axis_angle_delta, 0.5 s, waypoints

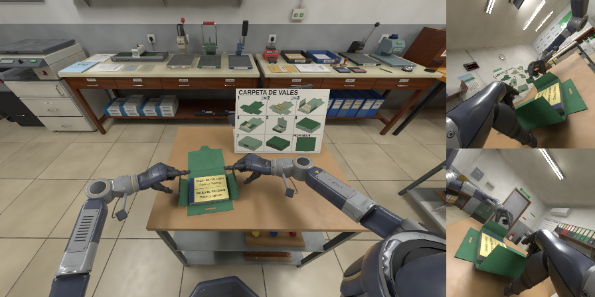R 484 -119 62, 23 64 -74, 25 69 68, 66, tips 15 -10 124, 15 100 126, 6 43 74, -10 40 66, -21 39 59. L 485 104 62, 22 -64 -74, -24 70 -67, 67, tips 15 10 124, 15 -102 125, 6 -43 74, -10 -40 66, -21 -39 59. Base. Camera 114 -12 585, 70 -10 -70, -14 -99 0

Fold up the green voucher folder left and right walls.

right position: 0.0 0.0 -0.2; rotation: 0.93 -0.24 -0.28 2.4; gripper: 6.6; thumb: 0.0 0.0 0.0; index: 0.0 0.3 -0.1; middle: 0.0 0.0 0.0; ring: 0.0 0.0 -0.1; little: 0.0 0.0 -0.1
left position: 0.0 0.1 -0.2; rotation: -0.94 -0.14 0.32 2.4; gripper: 6.8; thumb: 0.0 0.0 0.0; index: 0.0 -0.1 0.0; middle: 0.0 0.0 0.0; ring: 0.0 0.0 0.0; little: 0.0 0.0 0.0
base: 0.0 0.0 -0.1
